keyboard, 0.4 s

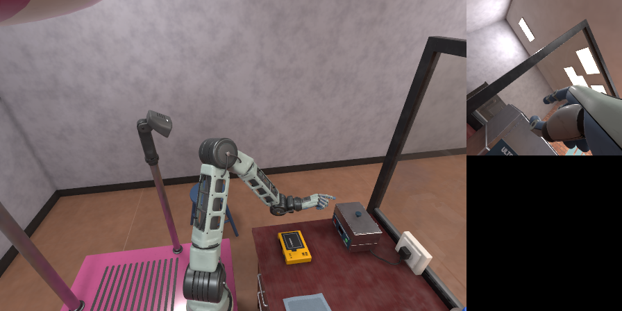R 384 788 765, 84 50 -20, 51 -86 3, 7, tips 25 43 99, 21 91 103, 5 34 76, -8 28 64, -18 28 53. Camera 911, -3 54 84, 100 5 0

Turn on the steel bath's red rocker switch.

> z74 thumb -7 -24 -2 middle -1 34 9 ring -2 43 19 little -6 54 19
